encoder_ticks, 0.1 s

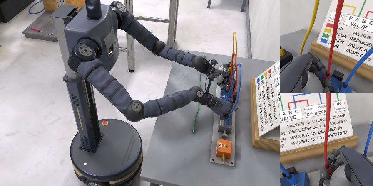R joints 62 25 -72 71 24 -40 106, 748 -68 63, 37 61 -70, 88 -47 6, 2, tips 20 35 104, 19 60 108, 6 46 62, -10 44 55, -22 42 51. L joints 46 9 -41 74 -3 -61 103, 745 62 67, 53 -49 -70, -70 -72 -3, 4, tips 21 -33 106, 19 -58 108, 7 -45 62, -10 -43 55, -22 -42 51. Torso joints 703. Base. Camera 596 -1118 1057, -21 71 -68, 96 27 -1
2755,2330,1234,2860,2326,1591,3250,2,20,35,104,19,60,108,6,46,62,-10,44,55,-22,42,51,2567,2146,1582,2886,2009,1353,3225,4,21,-33,106,19,-58,108,7,-45,62,-10,-43,55,-22,-42,51,703,0,0,2048

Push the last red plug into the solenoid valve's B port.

2750,2322,1226,2841,2334,1596,3243,0,20,50,97,22,43,97,7,46,62,-10,44,55,-22,43,50,2563,2141,1579,2866,2007,1364,3228,0,20,-50,97,22,-40,97,7,-45,62,-11,-43,56,-21,-41,52,701,0,0,2048
